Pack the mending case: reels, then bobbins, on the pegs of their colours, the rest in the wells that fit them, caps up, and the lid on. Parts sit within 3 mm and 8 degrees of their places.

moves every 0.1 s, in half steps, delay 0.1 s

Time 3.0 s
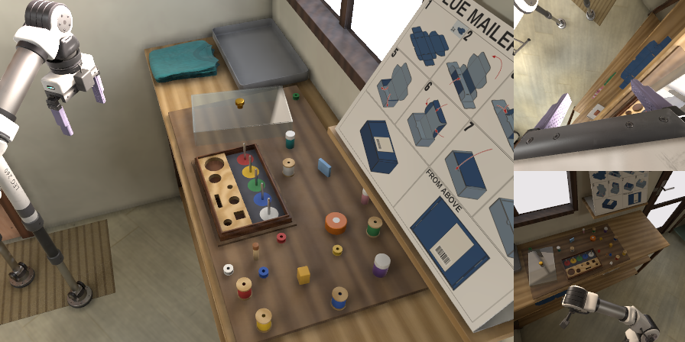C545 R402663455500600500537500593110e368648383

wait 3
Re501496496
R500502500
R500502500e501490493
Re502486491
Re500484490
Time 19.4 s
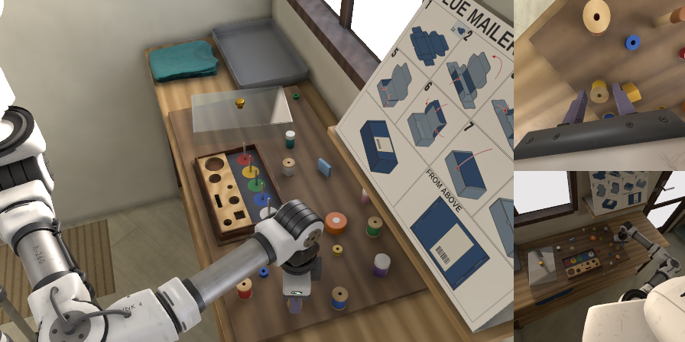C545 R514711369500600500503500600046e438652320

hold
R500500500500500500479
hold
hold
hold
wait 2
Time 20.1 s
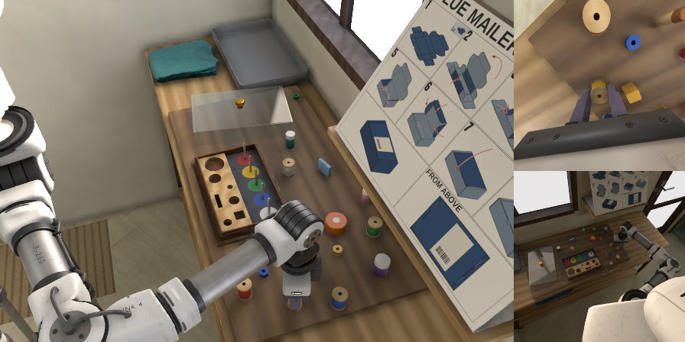C545 R514711369500600500503500600030e438652320

hold
R500498500500500500494
R500488500
R500472503
R495454519e511482506
R487442546e518478509
R482442568
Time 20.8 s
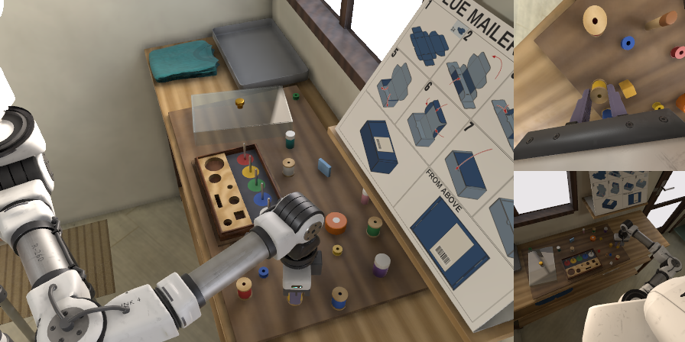C545 R514705371500600500503500600029e439650320

R479452585
R477468594
R477474597
R475478597
R475482597
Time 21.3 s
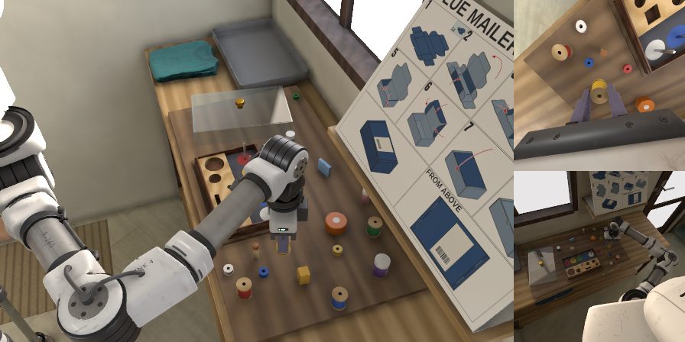C545 R508693393500600500503500600029e447644326

R476486598
R475486600e547492550
R476486598e548492555
R476486598e547492560
R475488600
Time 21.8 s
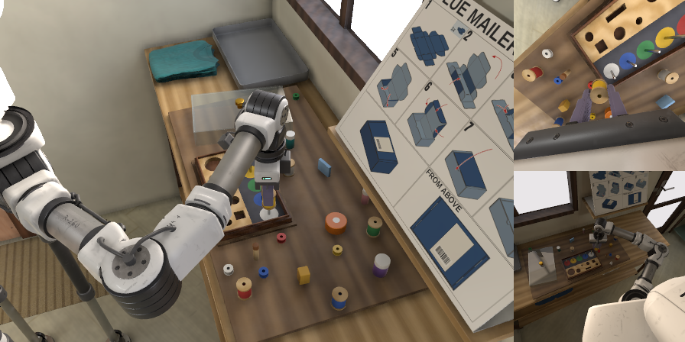C545 R502689419500600500503500600029e460640339

R475490600
R476492598
R475496597
R476504593
R479512585
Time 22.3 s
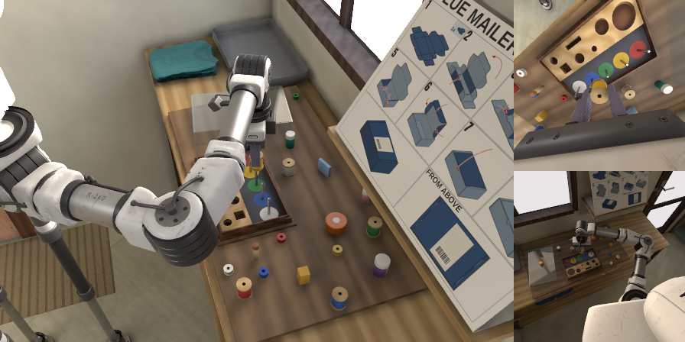C545 R495687446500600500503500600029e471637359

R485520564
R492526537
R496522515502500501500
R499510504
hold
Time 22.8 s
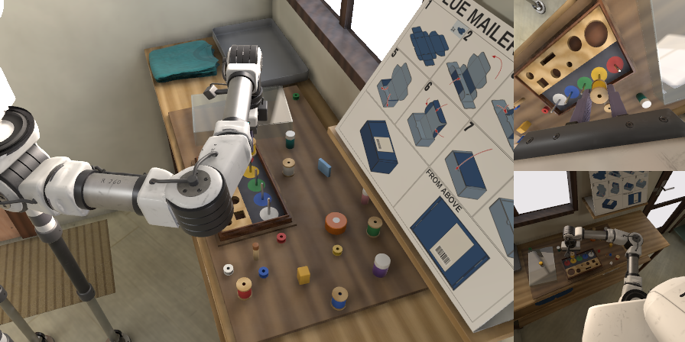C545 R491692460500600500503500600029e476639371

R500500500
hold
R498502499
R498506499498500499500
R498510499
R500512500
R500518500
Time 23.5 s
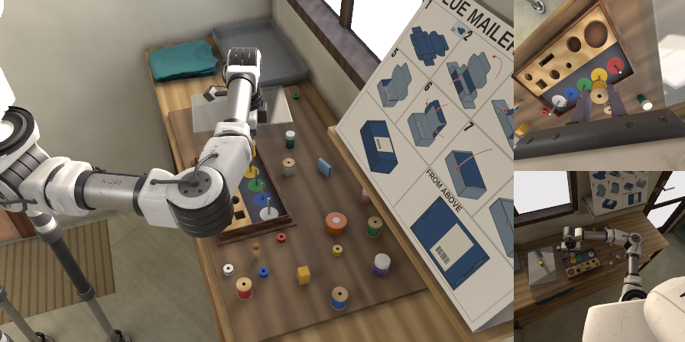C545 R491693460501600500503500600029e476639371

R500526500
R500536500
R501544498
R501544498
R500538500
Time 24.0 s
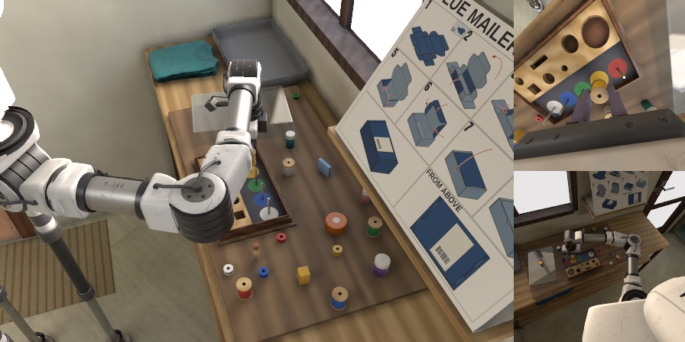C545 R491701460500600500503500600029e476643371

R500530500
R500520500
R500510500
R500504500
hold
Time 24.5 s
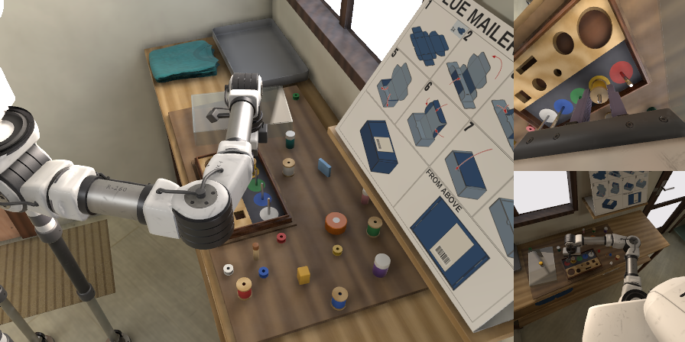C545 R491708460501600500503500600029e477646371

hold
R500502500500500500510
R500502500500500500507
hold
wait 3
R500492500
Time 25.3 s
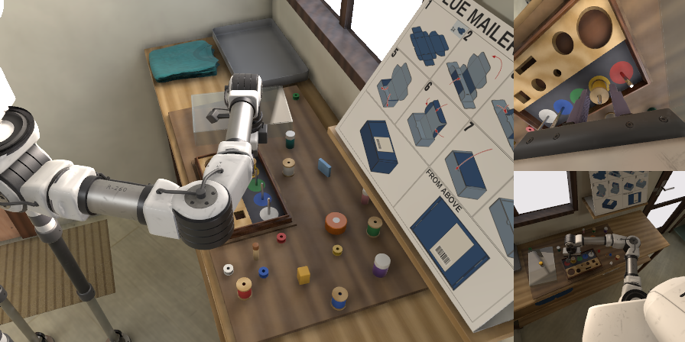C545 R491709460501600500503500600036e477647371

R500478500
R513466500500502500510e505490504
R533464500500508500500
R557472502499512502500
R577484502499516502500
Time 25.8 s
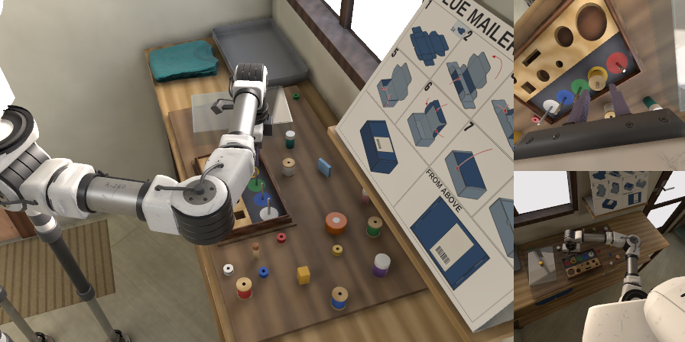C545 R496702460501600500507500600042e477644371

R582496503500518500500
R573506501501516498500
R556512500501510498500
R536518500500506500500
R517516501
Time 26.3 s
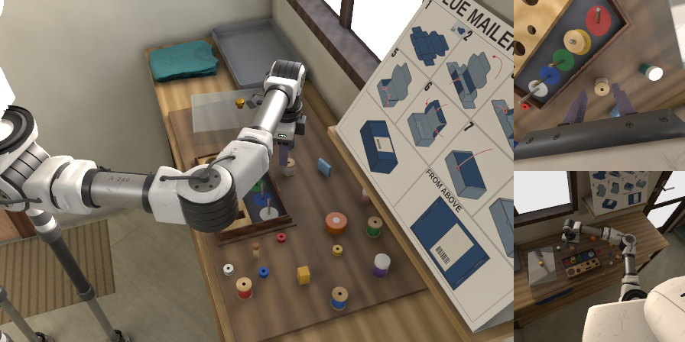C545 R514702461500600500519500598046e478644377

hold
hold
hold
hold
R500518503
R500536503
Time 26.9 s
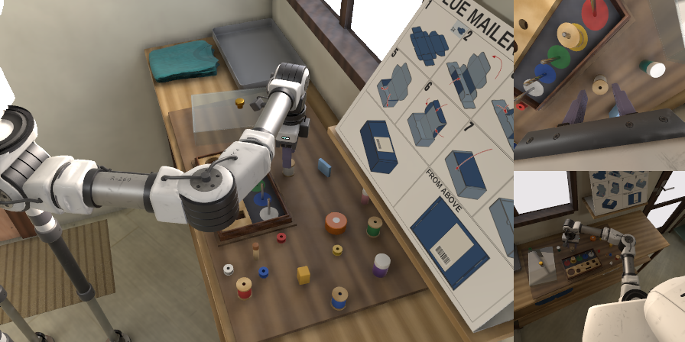C545 R515704461500600499520501598046e478645378

R499536502
R500524500
R500512500
hold
hold
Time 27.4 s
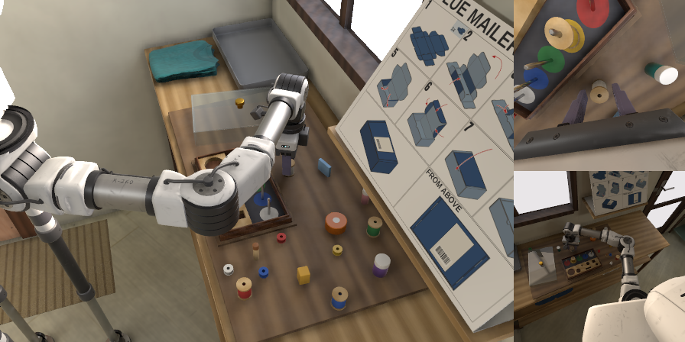C545 R515711461500600499520501598046e479648379

R500500500500502500480
hold
hold
hold
hold
